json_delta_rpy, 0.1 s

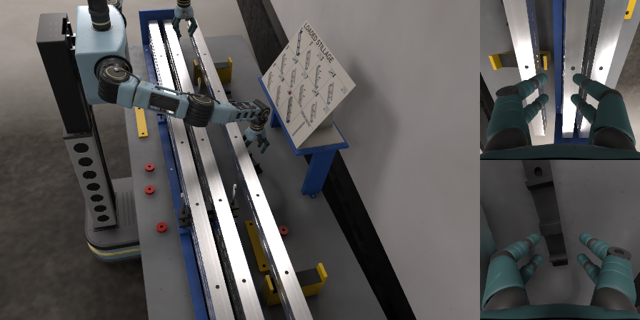R 585 -210 68, 0 0 -100, 100 8 0, 56, tips 19 -36 131, 19 36 131, -19 36 131, -19 -36 131. L 389 370 303, 0 0 -100, -100 -1 0, 36, tips 19 26 131, 19 -26 131, -19 -26 131, -19 26 131. Base. Camera 145 -1294 1265, 23 64 -74, 96 -25 8

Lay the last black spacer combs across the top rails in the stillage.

{"right": {"position": {"x": 1.3, "y": 0.6, "z": 0.4}, "rotation": {"roll": 0.0, "pitch": 0.1, "yaw": 4.5}}}
